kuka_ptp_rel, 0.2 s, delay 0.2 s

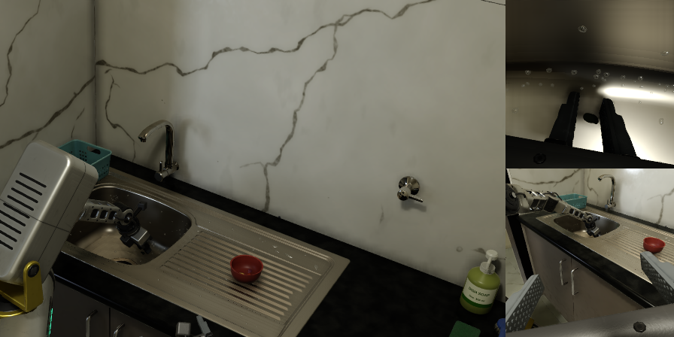R joints 42 29 -8 121 -68 83 -40, 347 -68 1080, -8 97 -22, 96 14 26, 110. L joints 20 78 -51 44 -75 31 -3, 343 761 682, 38 33 -87, 64 -76 -1, 25. Torso joints 314. Camera 223 -1062 2021, 21 85 -48, 98 -19 10

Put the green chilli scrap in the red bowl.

L: PTP_REL {A1 -2.54, A2 1.81, A3 -0.63, A4 3.04, A5 1.35, A6 -2.07, A7 1.55}
L: GRIP(24.6)
